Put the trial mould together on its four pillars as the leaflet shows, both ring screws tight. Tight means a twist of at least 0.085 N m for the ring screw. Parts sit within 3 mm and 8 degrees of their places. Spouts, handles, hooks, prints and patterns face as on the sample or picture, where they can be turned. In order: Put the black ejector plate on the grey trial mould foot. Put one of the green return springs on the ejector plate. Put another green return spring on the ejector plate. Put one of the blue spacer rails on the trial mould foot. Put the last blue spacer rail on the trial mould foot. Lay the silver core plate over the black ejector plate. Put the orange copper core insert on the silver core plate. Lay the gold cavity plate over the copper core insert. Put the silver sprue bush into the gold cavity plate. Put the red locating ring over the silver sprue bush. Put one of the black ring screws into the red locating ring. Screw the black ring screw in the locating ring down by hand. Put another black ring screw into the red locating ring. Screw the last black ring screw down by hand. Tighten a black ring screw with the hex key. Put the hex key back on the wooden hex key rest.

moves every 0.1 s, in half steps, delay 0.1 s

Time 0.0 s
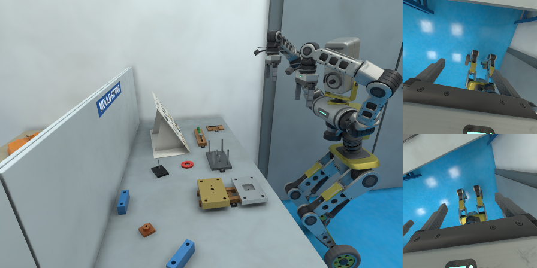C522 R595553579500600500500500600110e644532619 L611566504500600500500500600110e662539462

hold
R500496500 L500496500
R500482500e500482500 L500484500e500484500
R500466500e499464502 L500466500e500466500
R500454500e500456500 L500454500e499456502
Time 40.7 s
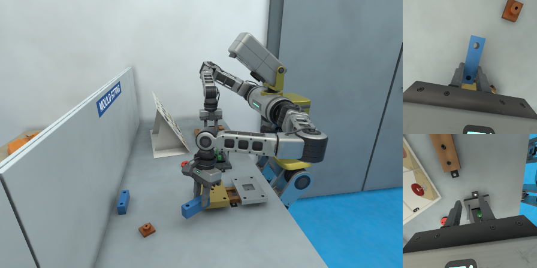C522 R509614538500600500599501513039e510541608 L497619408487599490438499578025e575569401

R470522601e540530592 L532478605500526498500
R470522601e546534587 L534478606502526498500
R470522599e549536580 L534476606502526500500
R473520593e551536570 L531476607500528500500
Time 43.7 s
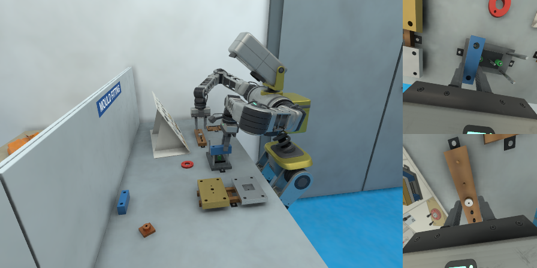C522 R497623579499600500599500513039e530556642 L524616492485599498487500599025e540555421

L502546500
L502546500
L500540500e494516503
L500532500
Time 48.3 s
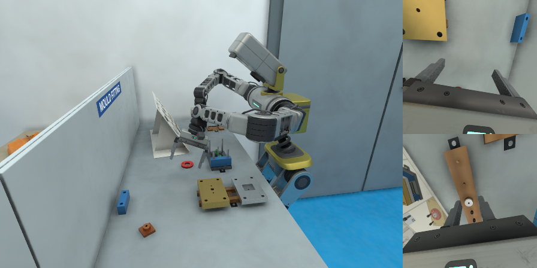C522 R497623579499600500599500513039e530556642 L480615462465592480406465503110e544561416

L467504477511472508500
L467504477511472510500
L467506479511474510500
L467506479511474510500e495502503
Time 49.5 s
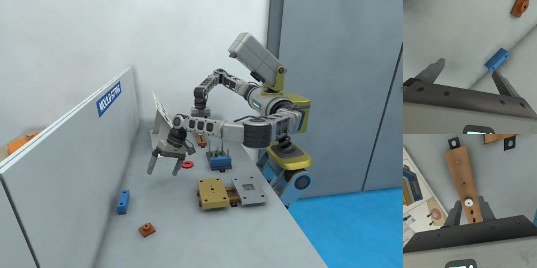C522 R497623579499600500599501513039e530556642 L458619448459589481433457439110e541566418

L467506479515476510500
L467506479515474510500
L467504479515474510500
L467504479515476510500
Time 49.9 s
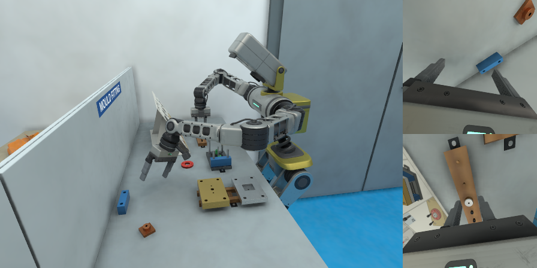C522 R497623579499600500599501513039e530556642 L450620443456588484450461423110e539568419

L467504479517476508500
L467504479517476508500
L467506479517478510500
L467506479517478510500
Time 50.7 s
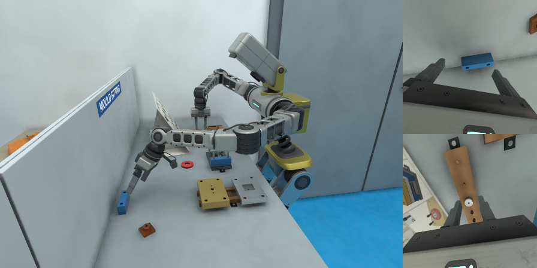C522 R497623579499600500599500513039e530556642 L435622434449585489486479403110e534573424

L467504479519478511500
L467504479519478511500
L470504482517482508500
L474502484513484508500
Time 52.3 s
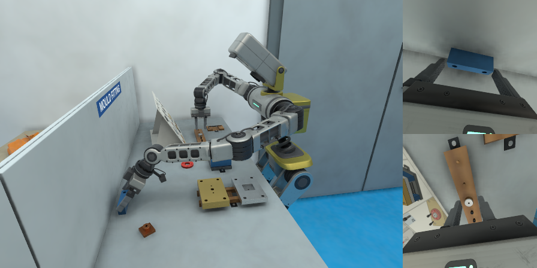C522 R497623579500600500599500513039e530556642 L424631427438578492513500401110e530581429

hold
L500502500
L500500500500500500460
L500500500500500500460
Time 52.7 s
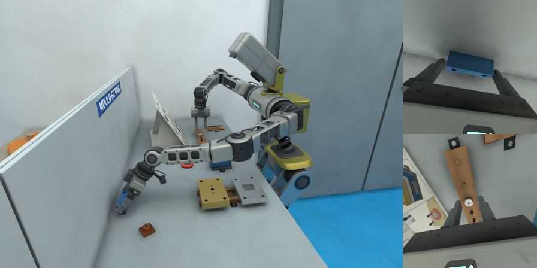C522 R497623579499600500599500513039e530556642 L424633427438578492513500401110e530582429

L500500500500500500460
L500500500500500500490
L500500500500500500490
L500500500500500500490
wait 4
L502482502500504500500
L507464509500510500500
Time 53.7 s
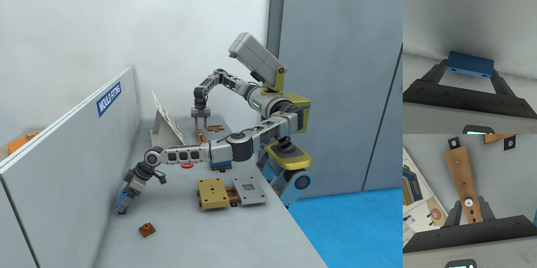C522 R497623579500600500599500513039e530556642 L424633427438578492513500401096e530582429

L526454532500520500500
L550458558500530500500e541476449
L567464572500534500500e554480445
L573474581500536500500e551486453
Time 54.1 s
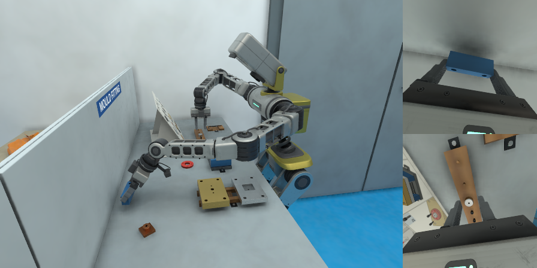C522 R497623579500600500599500513039e530556642 L430625434438578500499499400096e535578423

L575478585502538500500e548492460
L577478584502538500500e541490467
L577476584500538500500
L579478584500536498500
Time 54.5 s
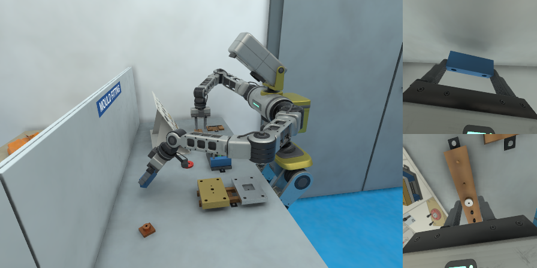C522 R497623579500600500599500513039e530556642 L446620451440578517472500404096e546576414

L577476584502536498500
L579476584502538500500
L579478584500538500500
L579478584500538500500
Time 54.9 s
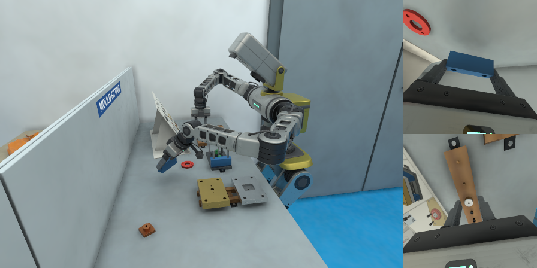C522 R497623579500600500599500513039e530556642 L463615469447578533447500415096e551574410

L579476584502538500500
L579476584502538500500
L579476582500536500500e491488507
L579478582500536500500e487486508
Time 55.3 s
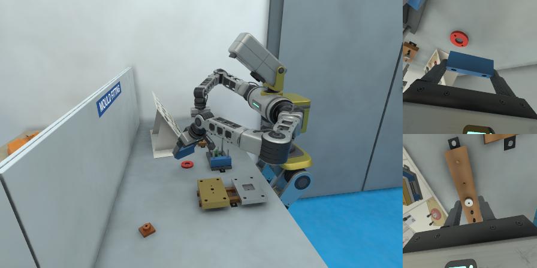C522 R497623579500600500599500513039e530556642 L480610487458578547426500433096e553574409

L580478580502538500500e482490512
L580478580502538498500e473494518
L578476580500536500500e466486524
L578480580500536500500
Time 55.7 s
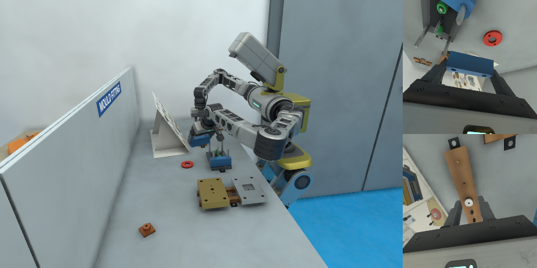C522 R497623579500600500599500513039e530556642 L497606504473578556410500456096e549571412

L575490573500534500500
L566500562502532500500
L541512538502522498500
L516520514500512498500
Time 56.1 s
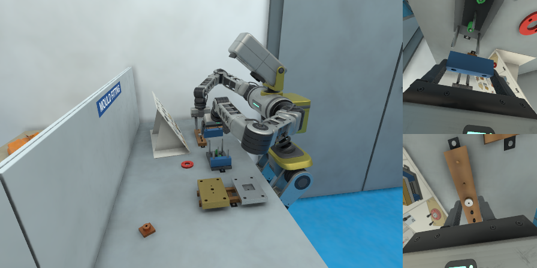C522 R497623579500600500599500513039e530556642 L513604520487578561402499481096e540570418

L502518502
L500510500500502500500
L500504500
hold
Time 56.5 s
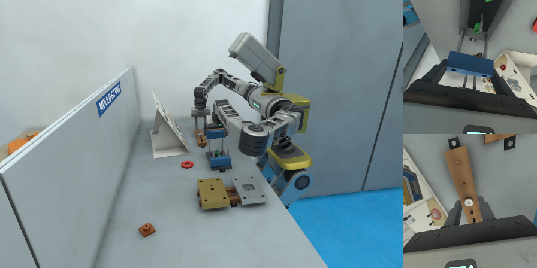C522 R497623579499600500599500513039e530556642 L515607522492578562401500486096e539572419

hold
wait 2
L500506500502500500500
L500512500502500502500
L502516500
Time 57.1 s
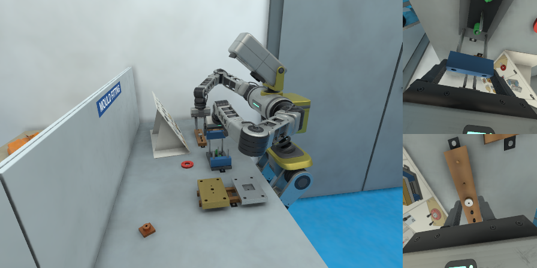C522 R497623579500600500599500513039e530556642 L515608522492578562401500486096e539572419

L502516500
L500522500
L500530500
L500538500
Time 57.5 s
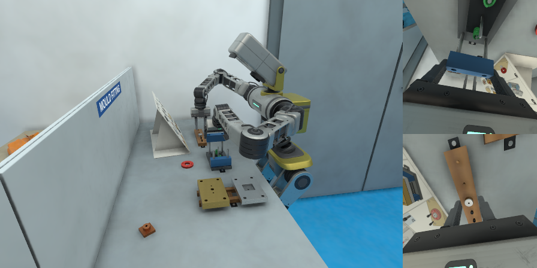C522 R497623579500600500599500513039e530556642 L516612522491578562401499486096e539575419

L500542498
L500544498e505516497
L500542500
L500538500
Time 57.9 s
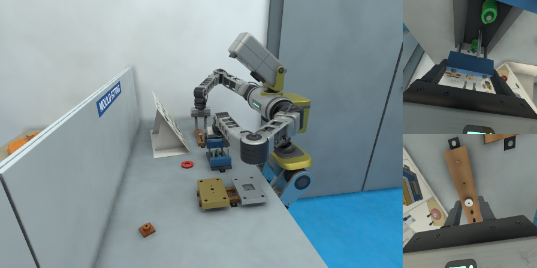C522 R497623579499600500599501513039e530556642 L516621522491577563401500486096e540579418

L500532500
L500522500
L500512500
hold
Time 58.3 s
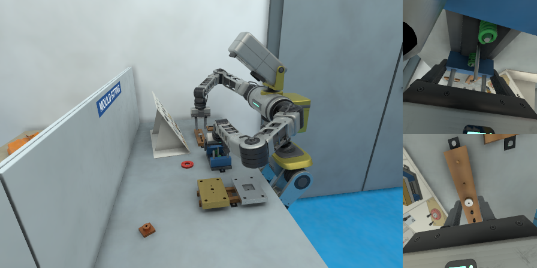C522 R497623579500600500599500513039e530556642 L515629522491578562401499486096e540583419

hold
L500502500500500500510
L500502500500500500508
hold
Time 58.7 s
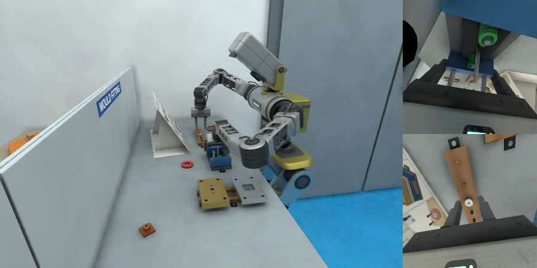C522 R497623579499600500599500513039e530556642 L515629522491578563401500486106e540583419

hold
L502490500
L500472500
L500448500
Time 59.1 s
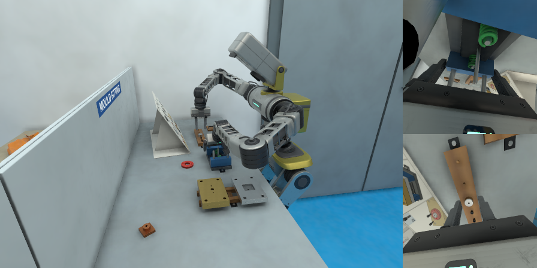C522 R497623579500600500599500513039e530556642 L516628522491577563401500486104e540583419

L500424500502500502500
L501412490496500501500
Re500502500 L507410477488500498500e502436498
L515432454482500496500
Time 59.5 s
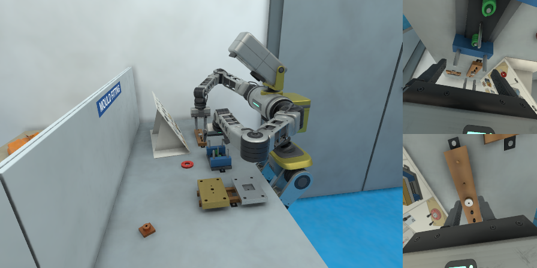C522 R497623579499600500599500513039e530556642 L516614521490578562401499486104e540575418

L525472425478500497500
L532508403478502497506
L533524398478502497500
L533530398478500495500
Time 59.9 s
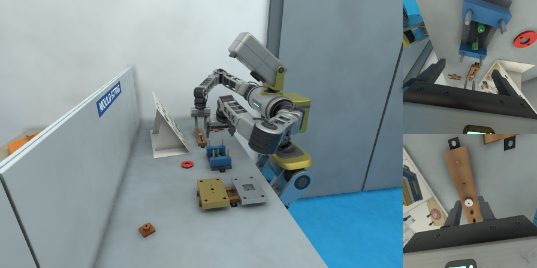C522 R497623579500600500599500513039e530556642 L521606507492586550401499487110e549568412

L533532398477500495500
L533534398476500497500
L531532397476500497500
L533532398476500497500
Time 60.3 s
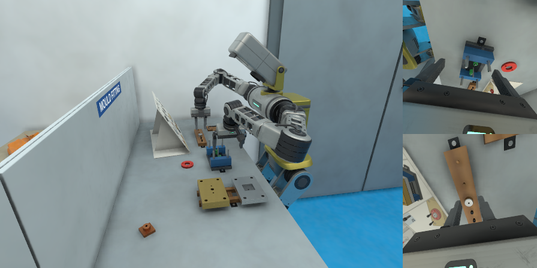C522 R497623579500600500599500513039e530556642 L528612484495594535401499487110e566570403

L533532398476500497500
L533530398476500497500
L533528398477500495500
L530528401478500495500
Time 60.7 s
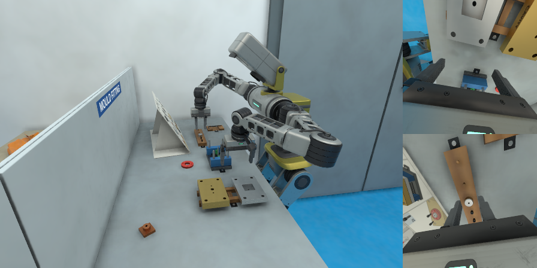C522 R497623579500600500599500513039e530556642 L535619462497598519401499487110e586572400

L527526407478500497500
L523522424482500497500
L517514448488500498500
L510508471492500499500e520506501
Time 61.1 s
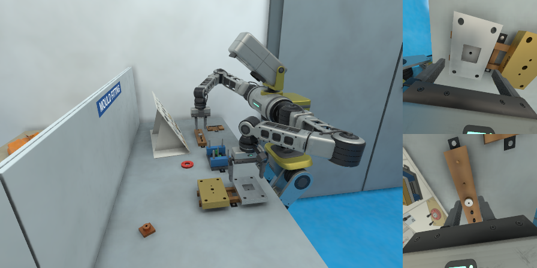C522 R497623579500600500599500513039e530556642 L541624443499600504401500487110e601573401

L504504488
L501500496
hold
hold
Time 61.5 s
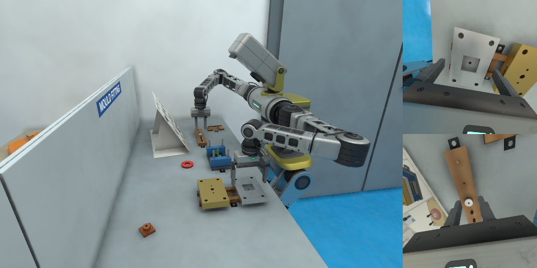C522 R497623579500600500599500513039e530556642 L542625439500600500401500487110e604573402

hold
L498512500
L498522500
L498528500
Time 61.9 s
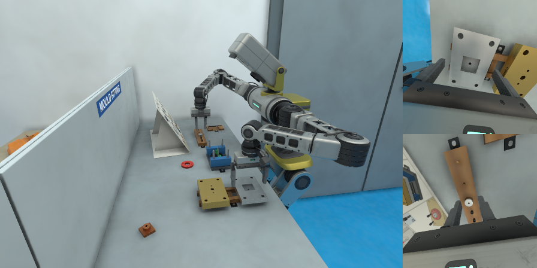C522 R497623579499600500599500513039e530556642 L542627438500600500401500487110e604573402

L500528502
L500524500
L500518500
L500510500
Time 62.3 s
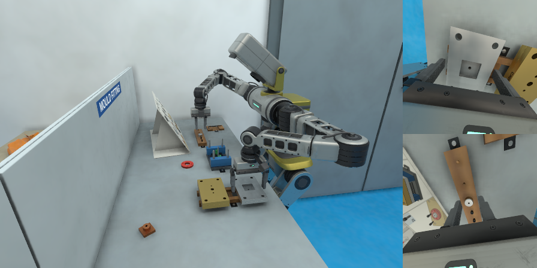C522 R497623579500600500599500513039e530556642 L542632438500600500401500487110e604573401

L500504500
L500502500
hold
hold
L500500500498500500460
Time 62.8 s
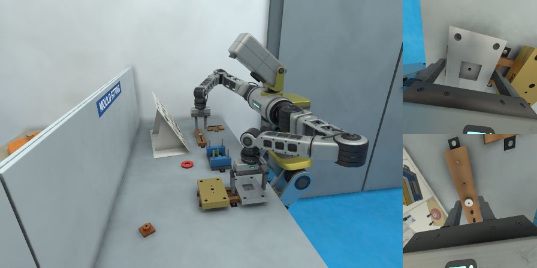C522 R497623579500600500599500513039e530556642 L542633439500600500401500487110e604573401

L500500500498500500460
L500500500500500500460
L500500500500500500490
L500500500500500500490
L500500500500500500490
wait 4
L500482502
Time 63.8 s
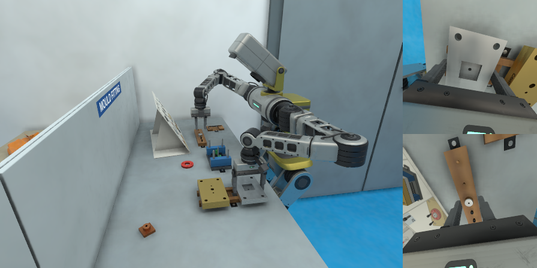C522 R497623579499600500599500513039e530556642 L542633439500600500401500487096e603573401

L497462504
L492436511
L491418523
L484420544
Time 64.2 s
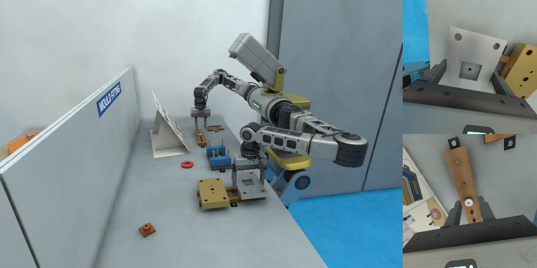C522 R497623579500600500599500513039e530556642 L541626440500600500401500487096e602573401

L477434561e416488496
L471454577e397478500
L470470585
L469482589
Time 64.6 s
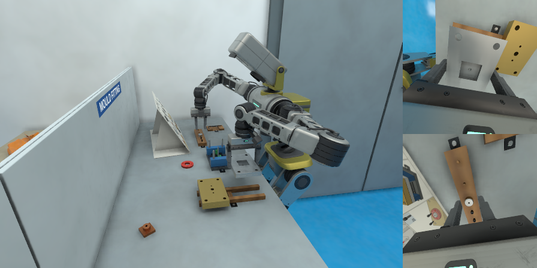C522 R497623579499600500599501513039e530556642 L537612452500600500401500487096e585571400

L467486590
L467488590
L467488590e394476548
L467488590e401474559
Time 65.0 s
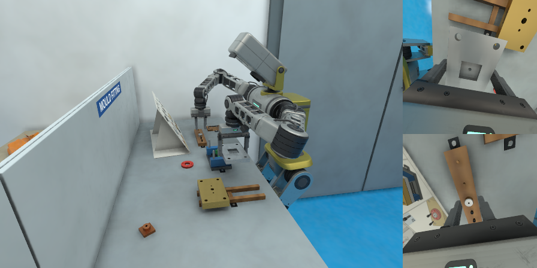C522 R497623579500600500599500513039e530556642 L530609471500600499401500487096e559566407

L469488591e408476566
L469486589e417480571
L467488588502500502500e427482575
L470498583e439486572
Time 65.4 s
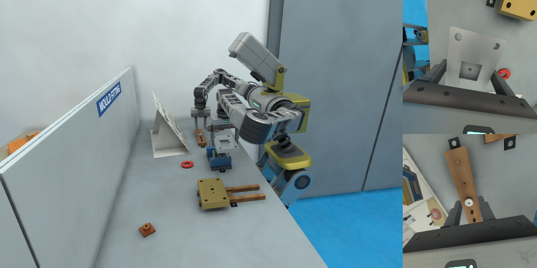C522 R497623579499600500599501513039e530556642 L523607491500600499401500487096e538561421

L474510573
L484518544
L494520515
L500514500
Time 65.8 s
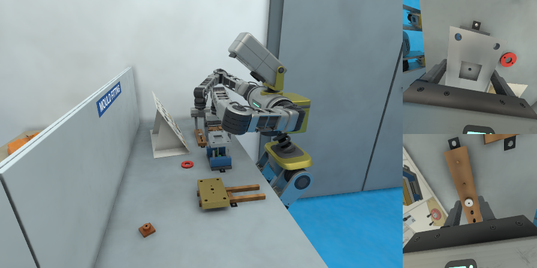C522 R497623579500600500599500513039e530556642 L518610506500600500401500487096e527560435

L500506498
hold
L500498500
hold
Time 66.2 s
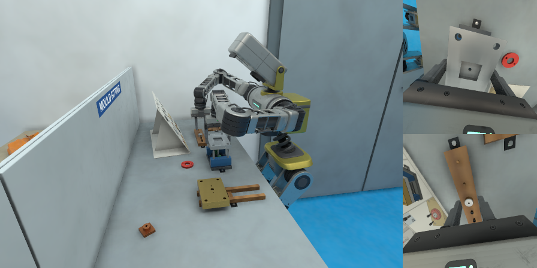C522 R497623579500600500599500513039e530556642 L517612506499600500401500487096e527562435

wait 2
L502504500500500498500
L502510500
L502514500
L502512498
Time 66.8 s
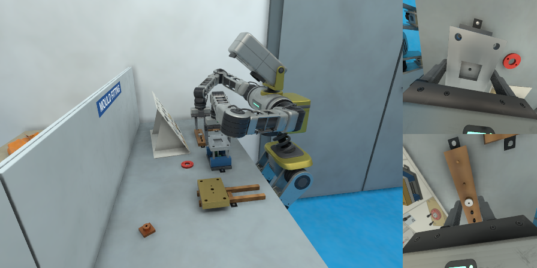C522 R497623579500600500599500513039e530556642 L518614506500600500401500487096e527563435

L500512498
L500512500
L500520500
L500528500
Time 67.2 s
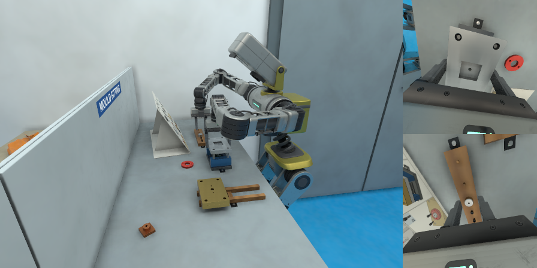C522 R497623579500600500599500513039e530556642 L518618506500600500401500487096e526565434

L500528500
L500522500
L502514500
L500508502
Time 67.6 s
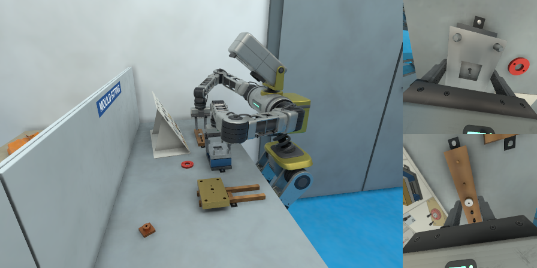C522 R497623579500600500599500513039e530556642 L518624506500600500401500487096e526568434

L500502502
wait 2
L500500500
L500500500500500500510
L500500500500500500508
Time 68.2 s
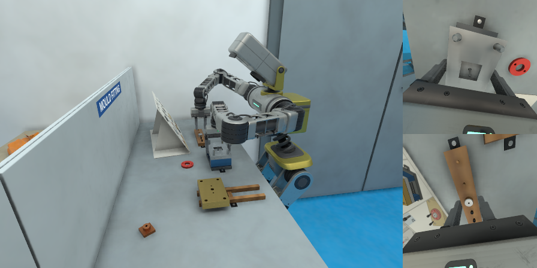C522 R497623579499600500599500513039e530556642 L518625506500600500401500487096e526569434

hold
hold
L500498500
L500482500
L500462500
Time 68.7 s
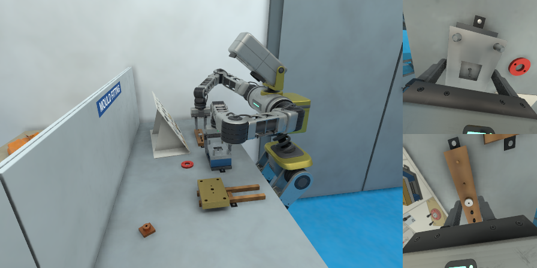C522 R497623579500600500599500513039e530556642 L518625506500600500401500487104e526569434

L497438495500502500500
L492424485498506502500
L474446454494512503500
L456480425491516505460
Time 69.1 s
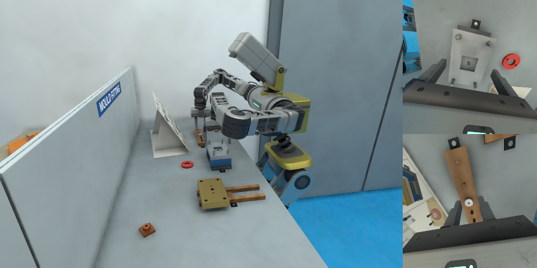C522 R497623579500600500599500513039e530556642 L517613505500600500401499489104e527563433

L446504408491518505460e542504447
L447512406491518505460
L445510405491518505472
L445510405491518505500
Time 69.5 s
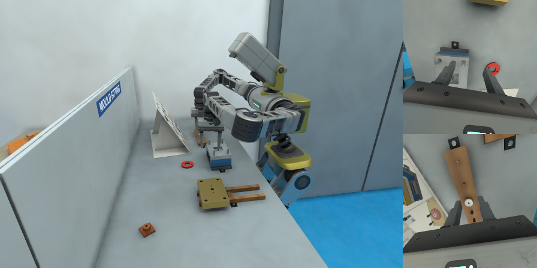C522 R497623579500600500599500513039e530556642 L506611486496600494400496502062e536563423

L444512407491518505500
L446512408489518505500
L446510408489518505500
L446510408490518503500
